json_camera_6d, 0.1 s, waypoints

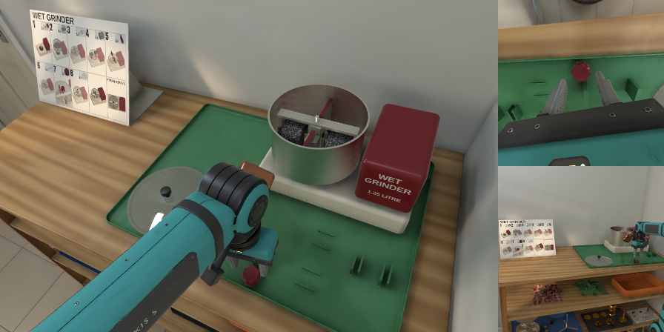R 0 192 636, 11 66 75, -95 -15 27, 48. Base. Camera 667, -10 -65 -75
{"arm": {"position": [0.000, 0.192, 0.636], "rotation": [-0.292, 0.739, -0.607, -0.951, -0.155, 0.269], "gripper": 0.048}, "base": [0.000, 0.000, 0.000]}

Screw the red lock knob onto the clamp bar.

{"arm": {"position": [0.002, 0.205, 0.650], "rotation": [-0.292, 0.739, -0.607, -0.951, -0.155, 0.269], "gripper": 0.048}, "base": [0.000, 0.000, 0.000]}
